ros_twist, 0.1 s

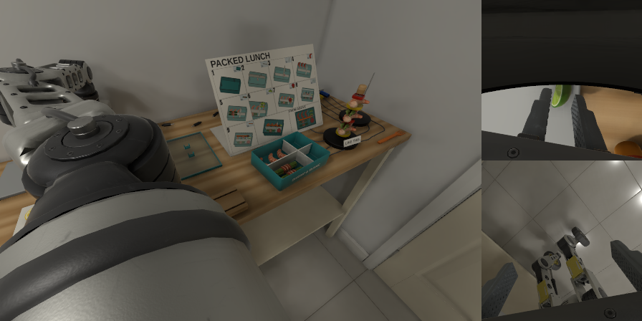R 329 -279 268, 0 0 -100, -50 -87 0, 110. L -59 793 40, -15 4 -99, 95 -26 -16, 25. Base. Head 59 43. Camera 82 71 426, 38 63 -68, 86 -51 0

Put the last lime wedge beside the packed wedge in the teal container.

right_twist: {linear: {x: 0.000, y: 0.000, z: 0.000}, angular: {x: 0.00, y: 0.00, z: 0.00}}
right_gripper: {position: 0.110}
left_twist: {linear: {x: -0.002, y: -0.003, z: -0.035}, angular: {x: 0.00, y: 0.00, z: 0.00}}
left_gripper: {position: 0.025}
cmd_vel: {linear: {x: 0.000, y: 0.000}, angular: {z: 0.00}}
head: {pan: 0.00, tilt: 0.00}
